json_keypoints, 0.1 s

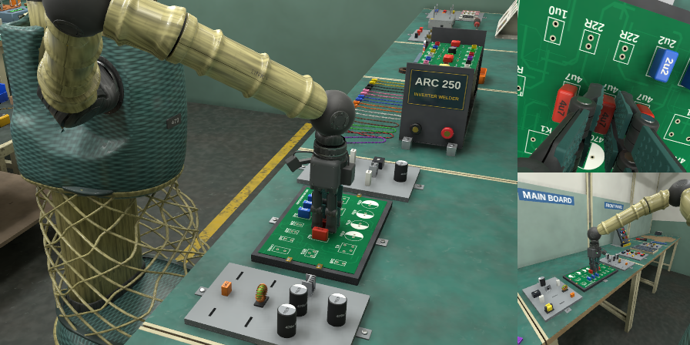R 746 -213 30, 0 0 -100, -13 99 0, 13. Base. Camera 1155 -1192 639, -45 78 -43, 87 50 0
{"arm": {"points": [746.1, -213.0, 149.6, 747.7, -229.2, 29.5, 743.4, -196.3, 29.6]}, "base": [0.0, 0.0, 0.000]}

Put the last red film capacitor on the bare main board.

{"arm": {"points": [746.2, -213.1, 149.0, 748.2, -234.4, 29.0, 742.7, -191.4, 29.1]}}
